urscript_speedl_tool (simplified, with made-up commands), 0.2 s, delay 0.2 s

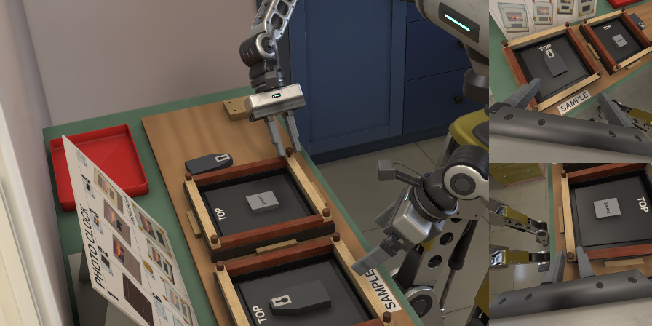R 20 882 1380, 22 79 -58, -93 0 -36, 24. L 137 812 986, -59 77 26, 40 0 91, 110. Base. Camera 955, -4 55 83, 100 8 0

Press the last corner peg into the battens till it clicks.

right: speedl(in_tool([0.050, 0.001, -0.064, 0.00, 0.00, 0.00]), a=5)
right: rq_move(200)
left: speedl(in_tool([0.000, 0.000, 0.000, 0.00, 0.00, 0.00]), a=5)
left: rq_move(0)
set_base([0.000, 0.000, 0.00])
